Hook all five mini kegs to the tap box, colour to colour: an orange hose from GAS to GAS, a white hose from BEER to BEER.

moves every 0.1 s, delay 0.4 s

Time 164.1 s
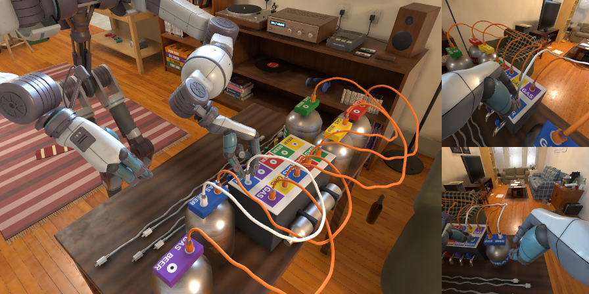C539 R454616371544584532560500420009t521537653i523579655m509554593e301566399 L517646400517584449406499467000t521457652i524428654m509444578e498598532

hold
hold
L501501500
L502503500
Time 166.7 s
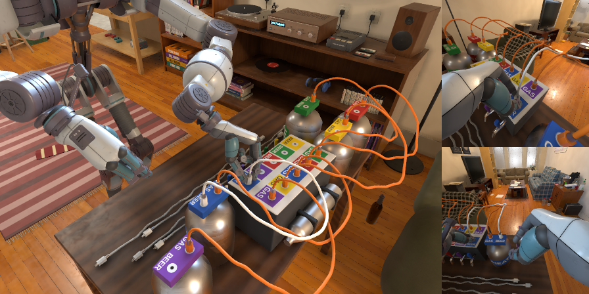C539 R454615372544584532560500420009t521537653i523579655m509554593e301566399 L517650401517584448406499467000t524457652i525428654m509444578e498601532

Rt500497500i499503500 L501511498t501481494i503519493
Rt500493500i499507500 L500506499501500501500t500499500i500500501
Rt500491500i499509500 L500502499500500500500t500501500i500499500e501498501
Rt500493500 L499499500499500500500e502496501
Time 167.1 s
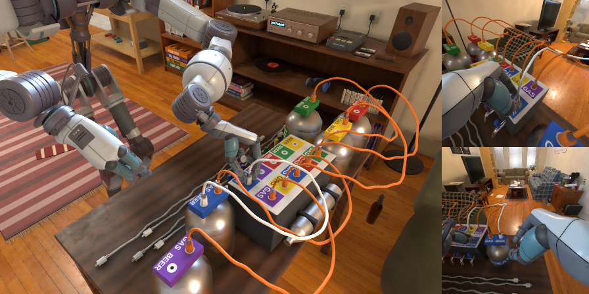C539 R454615372544584532560500420009t521537653i523579655m509554593e301566399 L517650401517584448406499467000t524457652i525428654m509444578e497601532

L499494500t500500499i500500499
L499493501t500500499
R497500501 L498491505t500505500i499496500m500500501
R496501500 L497490509t499510501i498490500m500500502
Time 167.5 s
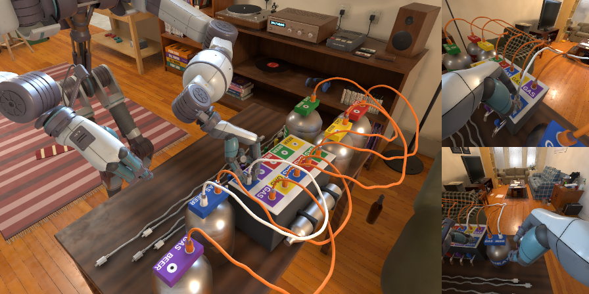C539 R454616371544584532560500420020t521530653i522586655m509554593e301566399 L517651401517584448406499467004t524459653i525426655m509444578e498600533

R494501500 L495486514t499512501i498485500m500502509
R493501501 L494483517t498509501i498490500m500501506
R488502501 L494478522501500500500m500501509e513490517
R483505500499500501500 L495476527503501500500m500500507e515487520
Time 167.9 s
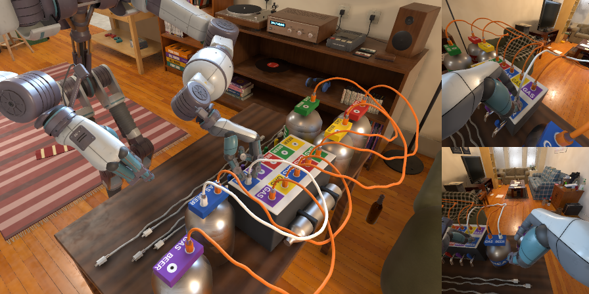C539 R454616371544584532560500420024t521528653i522588655m509554593e300566399 L517647402517583448406499467008t524462652i524423654m509444579e500599534

R477509500496500504500 L497479535507503499500m500500506e516485524
R474513500492499508500 L499486542513506498500e517484527
R475516500490499511500 L503494544516508497500e516483527
R479519500489499512500 L505501543518508496500e514485526
